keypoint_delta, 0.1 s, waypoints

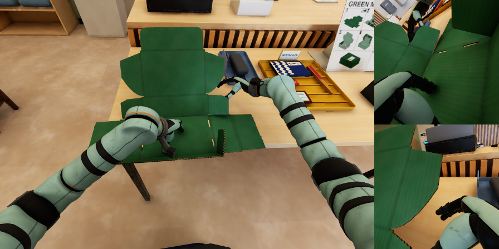R 146 442 505, -79 61 -8, -10 -1 100, 81, tips 12 -7 104, 17 86 105, 3 86 105. L -31 481 307, 2 100 0, -50 1 -86, 81, tips 13 11 103, 18 -88 105, 3 -91 105. Base. Head -8 39. Camera 1275, 2 79 61, 100 -3 0

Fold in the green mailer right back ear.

R482497465480474503485475504t501499500i501500500m500500500 L501509503496498494497504494t500500501i500499500m501505502 B500500500 E505498
